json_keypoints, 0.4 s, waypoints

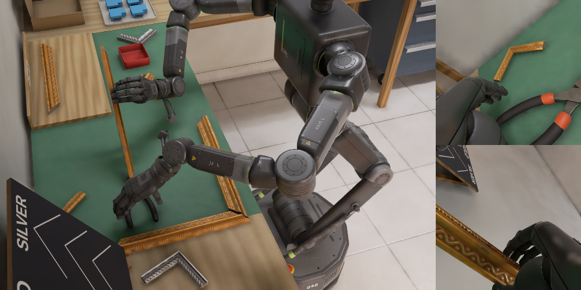R 608 -67 188, 100 3 3, -4 74 67, 40, tips 15 18 124, 20 73 125, 4 73 125, -13 72 122, -28 69 109. L 615 231 41, 10 0 -100, -100 -1 -10, 96, tips 15 12 123, 21 -106 124, 4 -107 125, -13 -107 122, -28 -103 103. Base. Camera 677 1148 1109, -22 -69 -69, -95 31 0
{"right": {"points": [488.3, -70.2, 184.8, 609.4, -89.1, 168.6, 607.0, -44.7, 208.3], "thumb": [15.1, 18.0, 124.2], "index": [20.3, 72.7, 125.4], "middle": [4.0, 72.7, 125.4], "ring": [-12.8, 72.0, 121.5], "little": [-27.6, 68.8, 109.0]}, "left": {"points": [603.0, 230.6, 160.2, 556.8, 229.9, 35.1, 672.3, 231.4, 46.3], "thumb": [15.2, 12.1, 123.0], "index": [20.7, -105.9, 124.1], "middle": [3.9, -106.6, 125.3], "ring": [-12.5, -107.0, 121.5], "little": [-27.7, -103.3, 102.8]}, "base": [0.0, 0.0, 0.000]}

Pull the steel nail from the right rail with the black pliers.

{"right": {"points": [488.9, -67.6, 170.7, 609.7, -80.9, 159.3, 608.0, -47.4, 188.9], "thumb": [16.3, 57.0, 110.3], "index": [19.9, 50.3, 118.7], "middle": [4.2, 60.5, 121.9], "ring": [-11.8, 67.2, 120.4], "little": [-27.5, 68.2, 109.0]}, "left": {"points": [614.2, 245.3, 137.6, 556.2, 244.8, 17.6, 672.2, 246.2, 17.6], "thumb": [15.1, 12.1, 123.0], "index": [20.4, -105.7, 124.1], "middle": [3.8, -106.7, 125.3], "ring": [-12.6, -107.2, 121.5], "little": [-27.8, -104.4, 102.5]}, "base": [0.0, -0.1, 0.000]}
